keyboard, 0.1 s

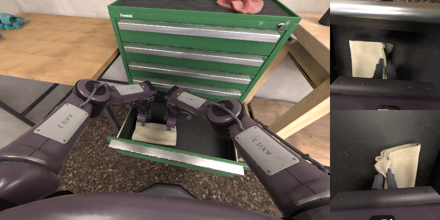R 26 704 406, -16 98 -14, -18 -17 -97, 10. L -138 703 436, -13 98 -14, 18 16 97, 8. Base. Head 6 52. Camera 1108, 0 79 62, 100 0 0

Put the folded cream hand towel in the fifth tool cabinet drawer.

R> s1 x5 L> x2
